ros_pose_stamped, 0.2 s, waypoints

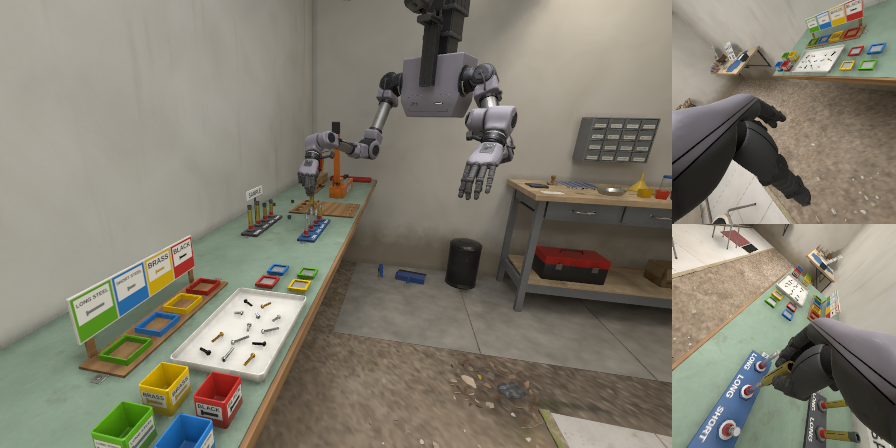R 594 -229 174, 0 0 -100, 87 50 0, 10, tips 15 34 124, 22 60 125, 5 59 125, -12 43 56, -28 40 51. L 593 425 283, 0 0 -100, -100 0 0, 96, tips 15 12 123, 26 -105 124, 5 -106 125, -16 -106 122, -40 -102 103. Base. Camera 1518 722 464, -71 -63 -31, -66 75 2
right_pose: {position: {x: 0.5935, y: -0.2293, z: 0.1744}, orientation: {x: -0.500, y: -0.866, z: 0.002, w: 0.000}}
right_gripper: {position: 0.0099}
right_thumb: {thumb_x: 0.0153, thumb_y: 0.0344, thumb_z: 0.1237}
right_index: {index_x: 0.0216, index_y: 0.0597, index_z: 0.1250}
right_middle: {middle_x: 0.0050, middle_y: 0.0590, middle_z: 0.1251}
right_ring: {ring_x: -0.0118, ring_y: 0.0431, ring_z: 0.0559}
right_little: {little_x: -0.0278, little_y: 0.0403, little_z: 0.0512}
left_pose: {position: {x: 0.5926, y: 0.4245, z: 0.2826}, orientation: {x: 0.707, y: -0.707, z: 0.000, w: 0.000}}
left_gripper: {position: 0.0960}
left_thumb: {thumb_x: 0.0150, thumb_y: 0.0120, thumb_z: 0.1231}
left_index: {index_x: 0.0259, index_y: -0.1054, index_z: 0.1244}
left_middle: {middle_x: 0.0050, middle_y: -0.1062, middle_z: 0.1253}
left_ring: {ring_x: -0.0161, ring_y: -0.1063, ring_z: 0.1217}
left_little: {little_x: -0.0397, little_y: -0.1020, little_z: 0.1032}
base: {forward: 0.0000, left: 0.0000, turn_left: 0.000}

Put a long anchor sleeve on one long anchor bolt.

right_pose: {position: {x: 0.5940, y: -0.2293, z: 0.1634}, orientation: {x: -0.500, y: -0.866, z: -0.003, w: -0.013}}
right_gripper: {position: 0.0000}
right_thumb: {thumb_x: 0.0163, thumb_y: 0.0454, thumb_z: 0.1207}
right_index: {index_x: 0.0206, index_y: 0.0526, index_z: 0.1227}
right_middle: {middle_x: 0.0050, middle_y: 0.0531, middle_z: 0.1227}
right_ring: {ring_x: -0.0117, ring_y: 0.0431, ring_z: 0.0558}
right_little: {little_x: -0.0276, little_y: 0.0404, little_z: 0.0512}
left_pose: {position: {x: 0.5925, y: 0.4246, z: 0.2826}, orientation: {x: 0.707, y: -0.707, z: 0.000, w: 0.000}}
